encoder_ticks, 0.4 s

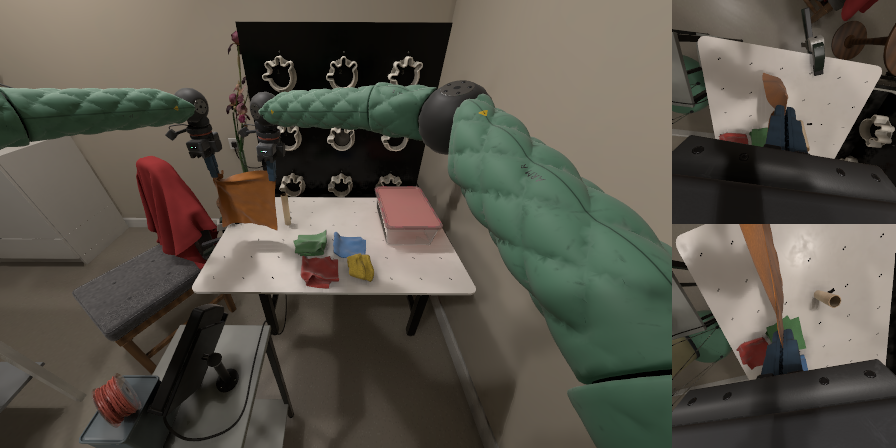R joints 104 -2 -105 61 -69 80 -29, 890 246 278, 0 7 -100, 100 -2 0, 2. L joints 113 50 -117 82 -73 83 114, 894 441 285, 1 -2 -100, 100 -5 1, 2. Torso joints 644. Base. Head 2 36. Camera 154 9 637, 80 3 -60, 4 -100 0
3234,2024,855,2740,1268,2957,1718,2,3339,2617,718,2976,1212,2988,3350,2,644,0,0,2048,2071,2459

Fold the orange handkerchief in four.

3217,2017,850,2711,1261,2953,1697,1,3266,2642,783,2928,1298,2933,3154,3,643,0,0,2048,2070,2457
